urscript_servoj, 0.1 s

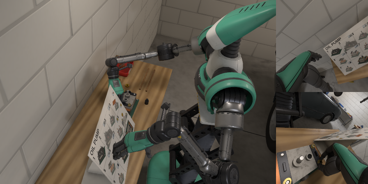R joints 56 18 -55 62 87 -88 -84, 488 -47 86, -1 0 -100, -44 90 0, 1, tips 14 35 123, 17 58 124, 7 44 67, -10 41 60, -21 40 54. L joints 2 57 41 118 66 -101 4, 374 467 341, 0 0 -100, -100 0 0, 96, tips 15 12 123, 21 -106 124, 4 -106 125, -13 -107 122, -28 -104 102. Torso joints 370. Base. Camera 390 1023 1132, 0 -74 -67, -99 -9 11
servoj([0.9731, 0.3202, -0.9518, 1.0783, 1.5187, -1.5332, -1.4731]) # right
rq_move(253) # right
set_thumb([0.014, 0.035, 0.123]) # right
set_index([0.017, 0.058, 0.124]) # right
set_middle([0.007, 0.044, 0.067]) # right
set_ring([-0.010, 0.041, 0.060]) # right
set_little([-0.021, 0.040, 0.054]) # right
servoj([0.0293, 0.9867, 0.7166, 2.0535, 1.1544, -1.7665, 0.0673]) # left
rq_move(0) # left
set_thumb([0.015, 0.012, 0.123]) # left
set_index([0.021, -0.106, 0.124]) # left
set_middle([0.004, -0.106, 0.125]) # left
set_ring([-0.013, -0.107, 0.122]) # left
set_little([-0.028, -0.104, 0.102]) # left
set_torso([0.370])
set_base([0.000, 0.000, 0.0000])

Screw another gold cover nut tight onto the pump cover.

servoj([0.8355, 0.4970, -0.9222, 1.4200, 1.3813, -1.2263, -0.8819]) # right
set_thumb([0.018, 0.051, 0.118]) # right
set_index([0.019, 0.044, 0.119]) # right
set_middle([0.007, 0.044, 0.064]) # right
set_ring([-0.010, 0.042, 0.057]) # right
set_little([-0.021, 0.040, 0.053]) # right
servoj([0.0317, 0.9893, 0.7166, 2.0509, 1.1562, -1.7673, 0.0668]) # left
set_torso([0.369])
set_base([0.000, 0.000, 0.0003])
